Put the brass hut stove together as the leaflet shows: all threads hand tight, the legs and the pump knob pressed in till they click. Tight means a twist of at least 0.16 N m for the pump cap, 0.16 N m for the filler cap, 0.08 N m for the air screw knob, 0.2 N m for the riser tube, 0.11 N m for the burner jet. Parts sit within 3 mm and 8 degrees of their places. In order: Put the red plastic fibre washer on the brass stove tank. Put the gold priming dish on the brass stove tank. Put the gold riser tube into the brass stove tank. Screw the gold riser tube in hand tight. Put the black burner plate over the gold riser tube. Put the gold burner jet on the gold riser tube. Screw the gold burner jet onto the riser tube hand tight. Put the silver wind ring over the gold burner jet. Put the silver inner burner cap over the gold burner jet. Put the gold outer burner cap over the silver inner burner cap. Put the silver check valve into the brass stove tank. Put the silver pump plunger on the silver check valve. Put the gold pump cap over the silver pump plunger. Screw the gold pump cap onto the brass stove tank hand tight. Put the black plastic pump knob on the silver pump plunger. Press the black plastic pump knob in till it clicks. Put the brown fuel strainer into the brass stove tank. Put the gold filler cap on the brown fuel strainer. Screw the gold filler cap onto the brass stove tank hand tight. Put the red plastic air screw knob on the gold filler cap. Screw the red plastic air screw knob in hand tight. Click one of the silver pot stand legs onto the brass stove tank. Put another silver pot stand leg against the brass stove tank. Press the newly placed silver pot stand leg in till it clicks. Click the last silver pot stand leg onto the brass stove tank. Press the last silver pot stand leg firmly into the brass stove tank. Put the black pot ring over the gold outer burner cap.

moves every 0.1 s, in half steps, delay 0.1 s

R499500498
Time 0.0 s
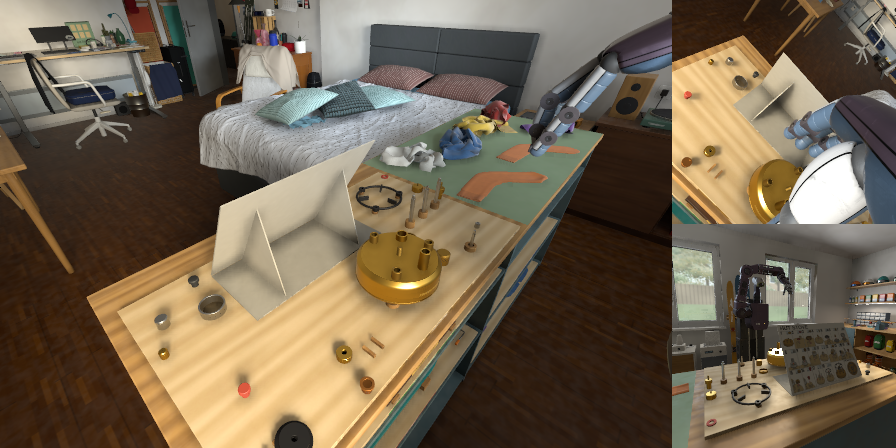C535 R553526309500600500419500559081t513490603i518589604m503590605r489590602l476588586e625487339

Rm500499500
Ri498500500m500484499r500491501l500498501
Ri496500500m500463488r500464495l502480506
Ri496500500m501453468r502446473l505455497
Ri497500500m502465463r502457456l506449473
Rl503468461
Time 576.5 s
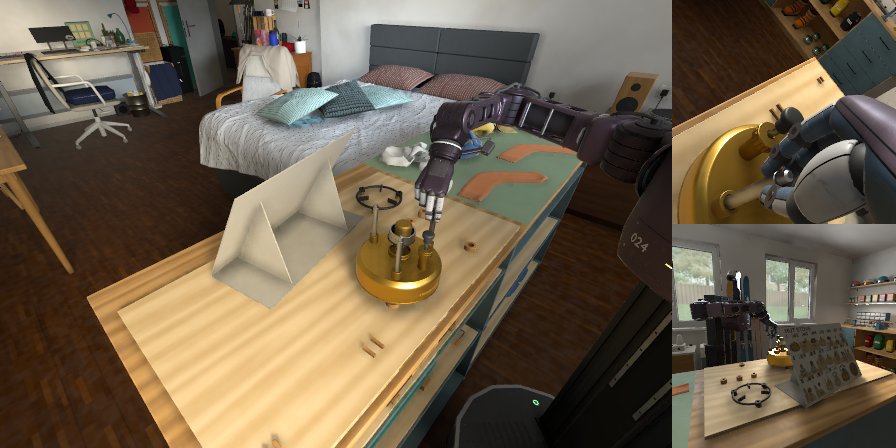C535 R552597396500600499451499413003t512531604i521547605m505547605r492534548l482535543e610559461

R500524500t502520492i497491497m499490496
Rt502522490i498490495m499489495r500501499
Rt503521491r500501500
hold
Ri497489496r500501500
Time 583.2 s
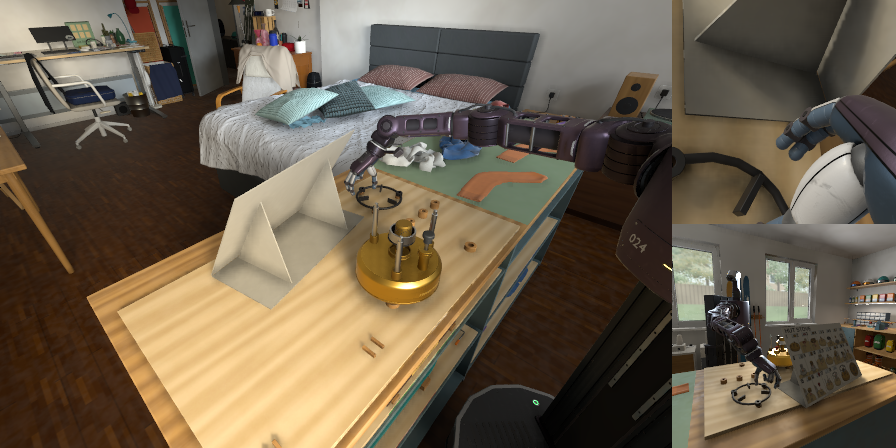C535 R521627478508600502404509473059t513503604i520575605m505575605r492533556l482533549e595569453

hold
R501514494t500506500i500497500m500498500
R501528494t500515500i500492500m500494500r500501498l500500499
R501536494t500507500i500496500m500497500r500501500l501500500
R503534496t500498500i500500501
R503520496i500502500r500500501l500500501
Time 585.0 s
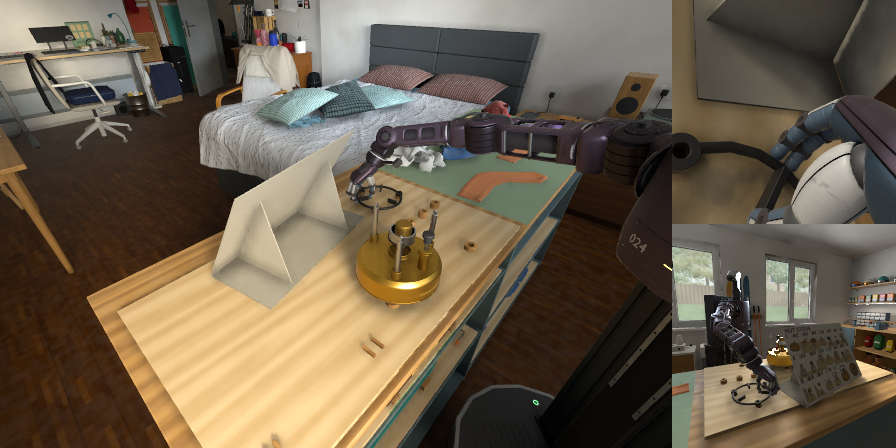C535 R521634478508600502404509472036t513514604i520563605m505563605r492534555l482533549e593573451

R501488496t501515497i499492499m500491498l500500498
R501482496r500500498l500500498
R503480496r500500498l500500498
R504484499r500500498l500500498
R502490498
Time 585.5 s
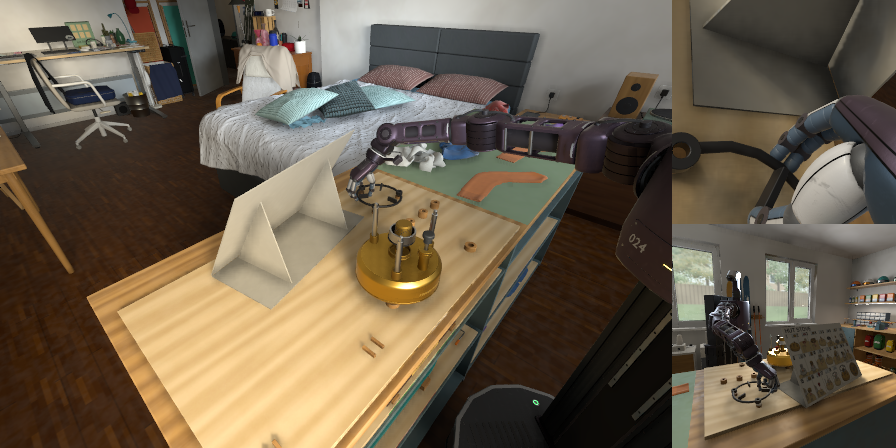C535 R521632478508600502404509472035t513515604i520562605m506562605r492534552l482533546e595572452

R503494496t501516497r500500498l500501498
hold
Rr500500498l500501498
hold
R503484496
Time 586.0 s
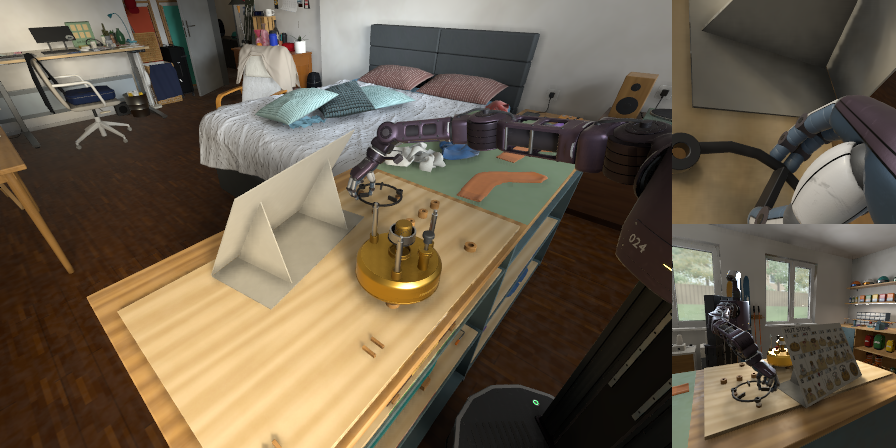C535 R521631478508600502404509472035t513515605i520562605m506562605r492534549l482534544e595571452

R503462496t501515497i500494499r499501499l500501499
R509434484
R520412461
R531404435
R540412414m499493499r500501499e569460532
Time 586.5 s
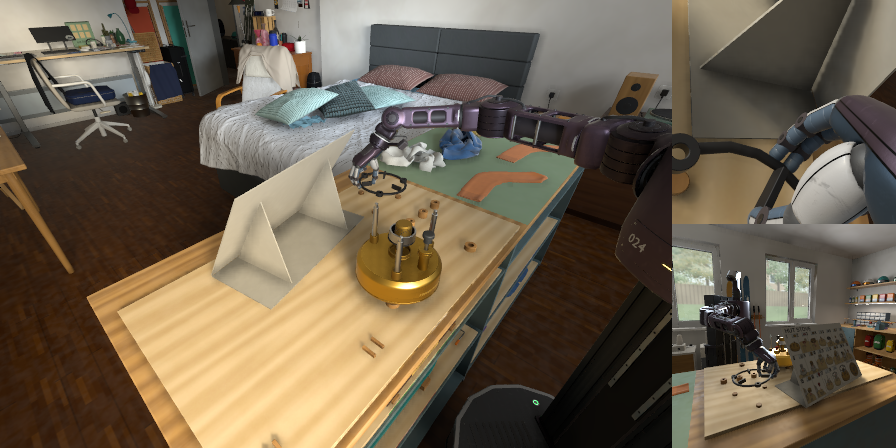C535 R523617473508600503404508473035t513515605i520562605m506562605r491535547l482535543e602565457

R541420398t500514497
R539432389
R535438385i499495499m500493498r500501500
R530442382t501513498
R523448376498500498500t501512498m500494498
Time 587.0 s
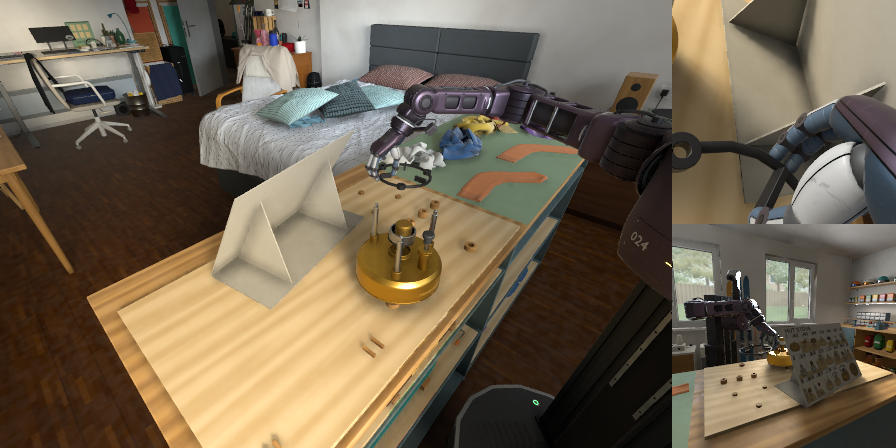C535 R533598446508600503404508473035t513515604i520562605m505562605r491536547l482536542e616558463

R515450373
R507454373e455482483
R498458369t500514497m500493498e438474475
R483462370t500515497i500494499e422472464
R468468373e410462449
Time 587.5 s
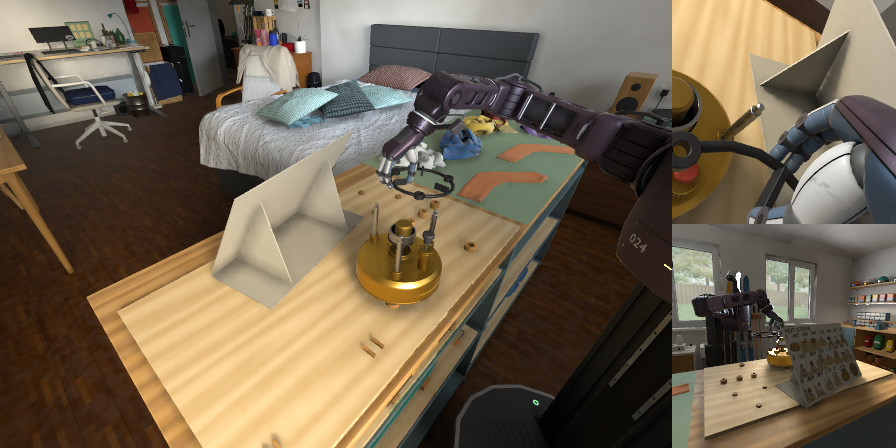C535 R535586413508600503404509473035t513514605i520562605m505562605r491536547l482536542e608554460

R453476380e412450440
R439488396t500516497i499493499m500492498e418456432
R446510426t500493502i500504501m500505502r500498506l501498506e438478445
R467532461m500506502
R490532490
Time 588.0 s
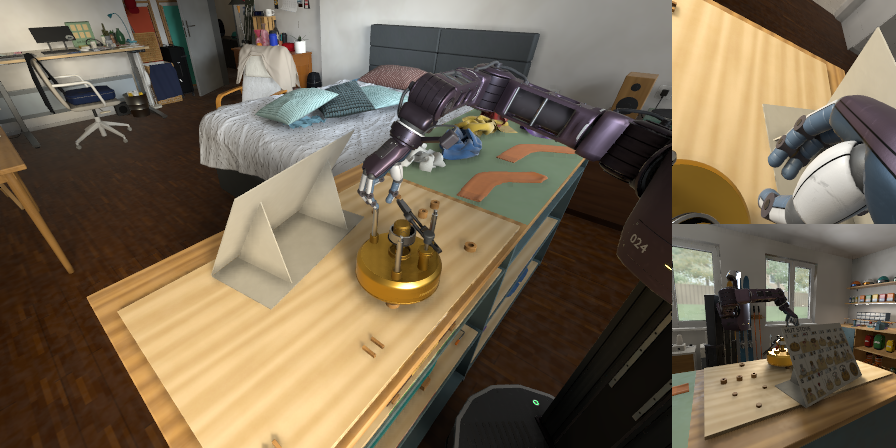C535 R522584387509600503404510473021t513524603i520558605m505558605r492535550l482534545e585544444

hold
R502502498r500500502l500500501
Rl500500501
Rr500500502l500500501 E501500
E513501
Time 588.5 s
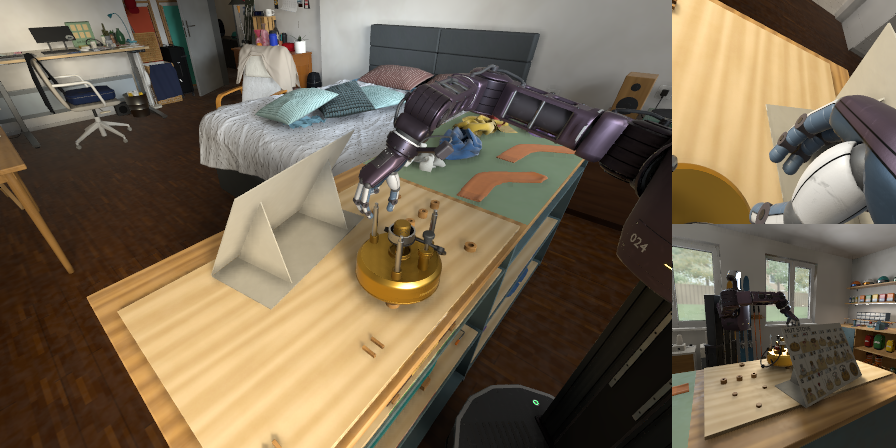C535 R521587387509600502404509473031t513518605i520561605m505561605r492534554l482533549e584545443

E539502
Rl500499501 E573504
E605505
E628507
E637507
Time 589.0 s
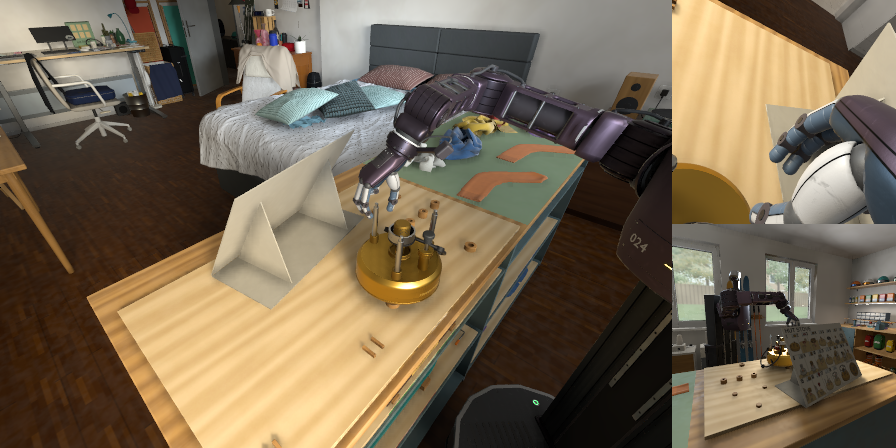C535 R521587387509600502404509473031t513517605i520561605m505561605r492534555l482533550e584546443

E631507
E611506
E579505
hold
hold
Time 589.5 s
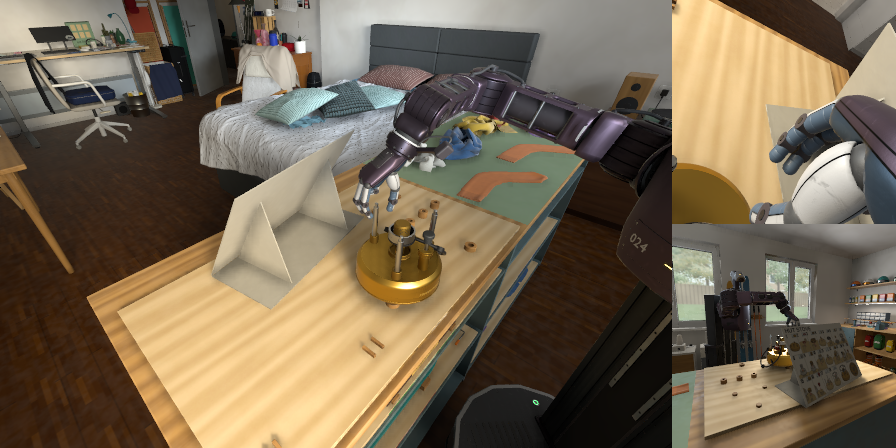C535 R521587387509600502404509473031t513517605i520561605m505561605r492534555l482532550e584546443

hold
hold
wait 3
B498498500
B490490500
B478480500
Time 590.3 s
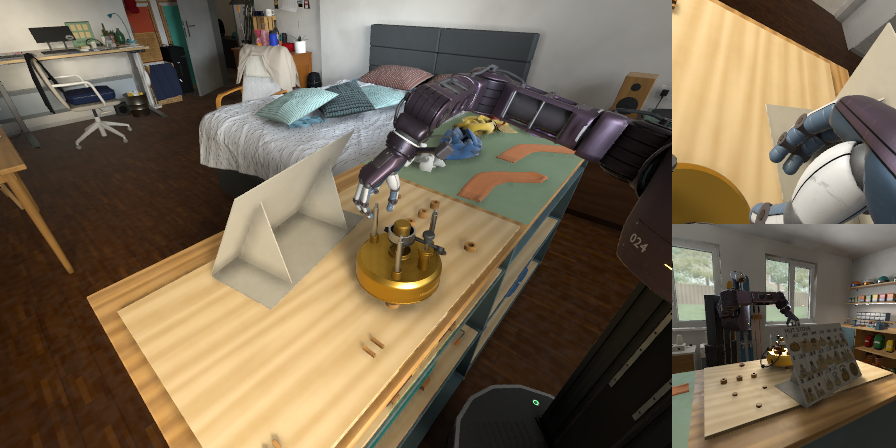C535 R521587387509600502404509473031t513517605i520561605m505561605r492534555l482532550e584546443

B467471499
B461465499
B461464499
B465467500
B474476500
